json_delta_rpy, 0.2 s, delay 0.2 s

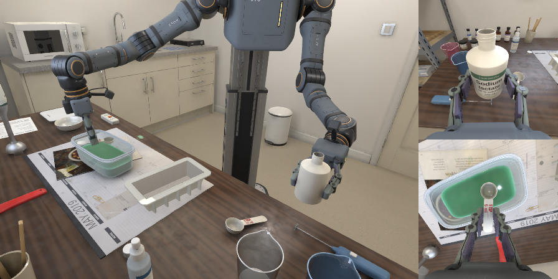R 417 -592 130, -7 8 -99, 89 46 -3, 20. L 696 17 148, 72 -64 -28, -66 -75 0, 62. Camera 1157 -243 501, -89 4 -45, 3 100 2

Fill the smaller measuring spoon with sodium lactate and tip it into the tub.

{"right": {"position": {"x": 0.4, "y": 3.2, "z": 0.8}, "rotation": {"roll": -7.4, "pitch": 1.2, "yaw": 0.4}, "grip": 0.11}, "left": {"grip": 0.52}}
